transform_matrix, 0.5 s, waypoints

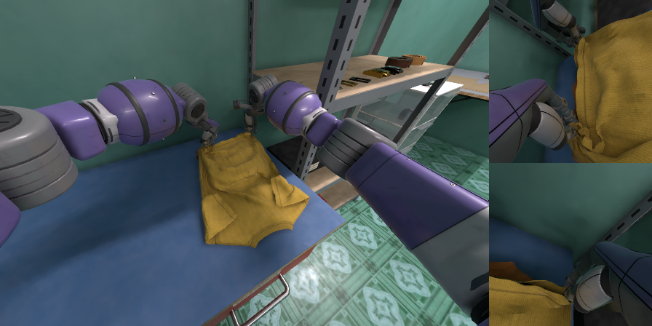R 767 -186 845, 0 0 -100, 100 -5 0, 0, tips 16 51 120, 23 56 126, 3 49 123, -12 48 122. L 718 -7 845, 14 28 -95, -77 63 7, 0, tips 14 -49 121, 22 -59 126, 3 -57 124, -12 -53 122. Base. Head -14 41. Camera 200 -21 1193, 73 -19 -66, -25 -97 0
right matrix: 0.050 0.999 0.000 0.767 0.999 -0.050 -0.001 -0.186 -0.001 0.000 -1.000 0.845; gripper: 0.000; thumb: 0.016 0.051 0.120; index: 0.023 0.056 0.126; middle: 0.003 0.049 0.123; ring: -0.012 0.048 0.122
left matrix: -0.618 -0.774 0.140 0.718 -0.725 0.629 0.281 -0.007 -0.305 0.072 -0.950 0.845; gripper: 0.000; thumb: 0.014 -0.049 0.121; index: 0.022 -0.059 0.126; middle: 0.003 -0.057 0.124; ring: -0.012 -0.053 0.122
base: 0.000 0.000 0.000
head: -0.250 0.720

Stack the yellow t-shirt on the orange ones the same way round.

right matrix: 0.050 0.999 0.001 0.767 0.999 -0.050 -0.001 -0.186 -0.001 0.001 -1.000 0.845; thumb: 0.021 0.078 0.102; index: 0.019 0.028 0.112; middle: 0.005 0.043 0.119; ring: -0.012 0.047 0.122
left matrix: -0.648 -0.730 0.215 0.722 -0.701 0.683 0.205 -0.033 -0.297 -0.018 -0.955 0.845; gripper: 0.020; thumb: 0.015 -0.030 0.125; index: 0.021 -0.062 0.126; middle: 0.004 -0.063 0.125; ring: -0.012 -0.063 0.122
head: -0.252 0.720
